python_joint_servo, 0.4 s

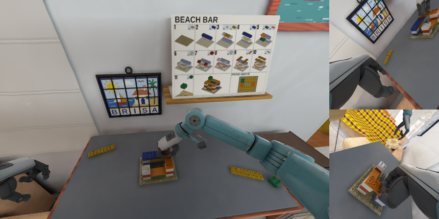R joints 58 41 -53 103 82 -72 -34, 471 -123 81, 1 0 -100, 14 99 0, 0, tips 17 41 106, 20 51 107, 6 44 72. L joints 95 84 -91 129 71 -52 27, 440 301 153, 0 0 -100, -91 42 0, 26, tips 15 -18 124, 15 -75 125, 7 -44 74. Torso joints 274. Base. Head -16 34. Camera 167 -24 547, 80 -23 -56, -28 -96 0
right.servo_j([1.011, 0.708, -0.919, 1.795, 1.431, -1.249, -0.595])
right.gripper.move(0.000)
right.move_thumb(0.017, 0.041, 0.106)
right.move_index(0.020, 0.051, 0.107)
right.move_middle(0.006, 0.044, 0.072)
left.servo_j([1.655, 1.465, -1.590, 2.258, 1.234, -0.906, 0.468])
left.gripper.move(0.026)
left.move_thumb(0.015, -0.018, 0.124)
left.move_index(0.015, -0.075, 0.125)
left.move_middle(0.007, -0.044, 0.074)
torso.move(0.274)
base.move(0.000, 0.000, 0.000)
head.move(-0.280, 0.592)

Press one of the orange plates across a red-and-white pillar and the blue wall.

right.servo_j([0.987, 0.788, -0.879, 1.870, 1.385, -1.216, -0.452])
right.gripper.move(0.024)
right.move_thumb(0.015, 0.018, 0.107)
right.move_index(0.017, 0.075, 0.108)
right.move_middle(0.006, 0.044, 0.074)
left.servo_j([1.655, 1.465, -1.590, 2.258, 1.233, -0.907, 0.469])
head.move(-0.278, 0.592)
